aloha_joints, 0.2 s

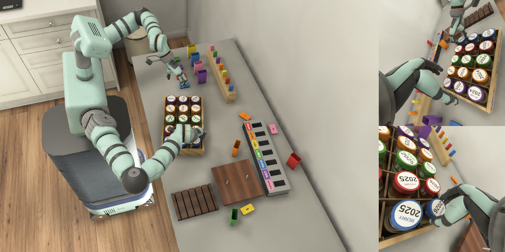R joints 67 95 -62 124 93 -49 36, 476 -280 929, 0 0 -100, 87 50 0, 39, tips 13 10 104, 18 63 105, 3 61 105. L joints 98 49 -59 116 104 -86 67, 447 -13 1052, 0 0 -100, -64 76 0, 72, tips 12 3 105, 18 -82 106, 3 -81 106. Torso joints 200. Base. Camera 243 -1007 2158, 15 55 -82, 97 -26 0
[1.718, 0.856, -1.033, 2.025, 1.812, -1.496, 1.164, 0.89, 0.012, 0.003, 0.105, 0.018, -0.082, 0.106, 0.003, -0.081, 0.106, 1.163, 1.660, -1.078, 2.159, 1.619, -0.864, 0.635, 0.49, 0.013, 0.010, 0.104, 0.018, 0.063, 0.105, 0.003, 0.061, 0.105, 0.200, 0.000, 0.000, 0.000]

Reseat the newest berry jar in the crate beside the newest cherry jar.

[1.717, 0.856, -1.033, 2.025, 1.811, -1.496, 1.164, 0.90, 0.012, 0.003, 0.105, 0.018, -0.081, 0.105, 0.003, -0.081, 0.106, 1.159, 1.652, -1.080, 2.151, 1.613, -0.860, 0.632, 0.30, 0.015, 0.032, 0.100, 0.017, 0.047, 0.101, 0.003, 0.055, 0.103, 0.200, 0.000, 0.000, 0.000]
